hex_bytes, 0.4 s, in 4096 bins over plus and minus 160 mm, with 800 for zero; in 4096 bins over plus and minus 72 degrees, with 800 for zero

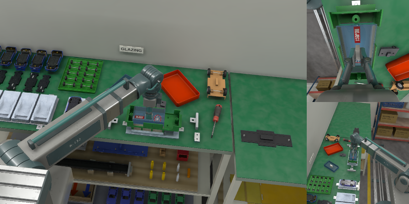R 49 1256 1056, 0 100 0, 9 0 100, 10. Base. Camera 1337, 4 74 67, 100 -5 0

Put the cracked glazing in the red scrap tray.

7179CD63F7FE7FE8C0E9E800800800
